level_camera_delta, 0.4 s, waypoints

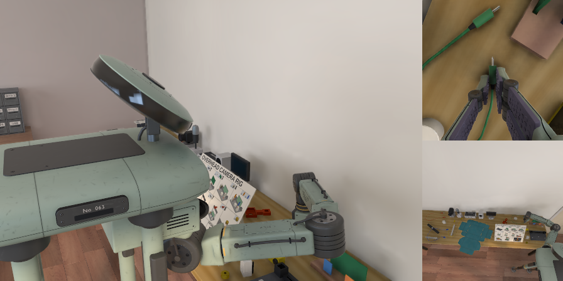R 347 775 1152, 11 99 -7, -54 0 -84, 10. Base. Camera 796, 0 31 95, 100 0 0

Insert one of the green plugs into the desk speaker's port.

R504441523500500499490
